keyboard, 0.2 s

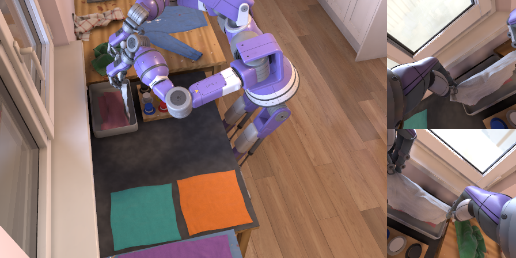R -334 1157 1348, 0 100 0, -98 0 -22, 0, tips 11 53 121, 20 43 123, 3 65 124, -13 52 122. L -317 1144 1168, 1 100 0, 98 -1 21, 0, tips 16 -36 125, 21 -49 125, 4 -45 124, -12 -47 122. Base. Camera 1392, 0 78 63, 100 1 0

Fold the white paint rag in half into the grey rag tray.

R> d7 f10 w2 L> d5 f8 w2
